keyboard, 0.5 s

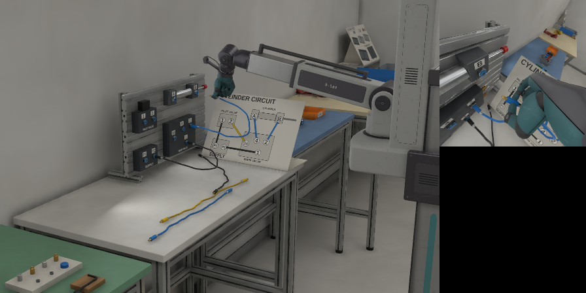R -17 546 2673, -34 94 -8, 27 18 95, 0, tips 18 38 103, 20 58 104, 7 33 70, -8 29 64, -17 31 56. Base. Camera 809, 0 27 96, 100 0 0

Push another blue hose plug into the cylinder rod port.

> d1 r8 w11 e1 l1
